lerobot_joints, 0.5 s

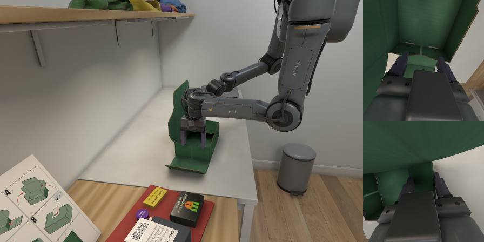R joints 3 27 -46 99 -11 -59 61, 413 -105 75, 42 12 -90, 6 -99 -10, 54. L joints -4 -1 -10 95 -50 -92 -29, 368 115 87, 0 0 -100, -100 -2 0, 76. Torso joints 694. Base. Camera 135 913 582, 30 -85 -42, -95 -32 -3
{"right_j1.pos": 3.1, "right_j2.pos": 27.0, "right_j3.pos": -45.6, "right_j4.pos": 99.4, "right_j5.pos": -11.1, "right_j6.pos": -59.4, "right_j7.pos": 60.6, "right_grip.pos": 57, "left_j1.pos": -3.5, "left_j2.pos": -1.2, "left_j3.pos": -10.4, "left_j4.pos": 94.7, "left_j5.pos": -49.5, "left_j6.pos": -92.4, "left_j7.pos": -29.3, "left_grip.pos": 81, "t1.pos": 693.6, "forward.pos": 0.0, "left.pos": 0.0, "turn_left.pos": 0.0}

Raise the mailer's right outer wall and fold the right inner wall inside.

{"right_j1.pos": 5.5, "right_j2.pos": 27.4, "right_j3.pos": -50.7, "right_j4.pos": 95.9, "right_j5.pos": -3.8, "right_j6.pos": -58.2, "right_j7.pos": 58.5, "right_grip.pos": 15, "left_j1.pos": -3.2, "left_j2.pos": -0.1, "left_j3.pos": -11.6, "left_j4.pos": 93.7, "left_j5.pos": -49.0, "left_j6.pos": -91.0, "left_j7.pos": -28.4, "left_grip.pos": 81, "t1.pos": 692.8, "forward.pos": -0.1, "left.pos": 0.0, "turn_left.pos": 0.0}
